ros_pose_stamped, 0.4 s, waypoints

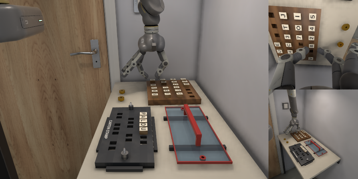R 550 246 95, 1 3 -100, -98 19 0, 27, tips 0 -26 176, 30 120 161, 0 24 178, -30 124 157. Camera 347 -590 354, 13 92 -36, 99 -16 -4
pose: {position: {x: 0.5504, y: 0.2463, z: 0.0954}, orientation: {x: -0.637, y: 0.771, z: 0.009, w: 0.011}}
gripper: {position: 0.0271}
thumb: {thumb_x: 0.0000, thumb_y: -0.0261, thumb_z: 0.1759}
index: {index_x: 0.0303, index_y: 0.1201, index_z: 0.1612}
middle: {middle_x: 0.0000, middle_y: 0.0243, middle_z: 0.1779}
ring: {ring_x: -0.0303, ring_y: 0.1244, ring_z: 0.1573}

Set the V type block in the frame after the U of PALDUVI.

pose: {position: {x: 0.5723, y: 0.3189, z: 0.0791}, orientation: {x: -0.637, y: 0.771, z: 0.013, w: 0.015}}
gripper: {position: 0.0288}
thumb: {thumb_x: 0.0000, thumb_y: -0.0271, thumb_z: 0.1763}
index: {index_x: 0.0303, index_y: 0.1246, index_z: 0.1571}
middle: {middle_x: 0.0000, middle_y: 0.0251, middle_z: 0.1778}
ring: {ring_x: -0.0303, ring_y: 0.1252, ring_z: 0.1566}
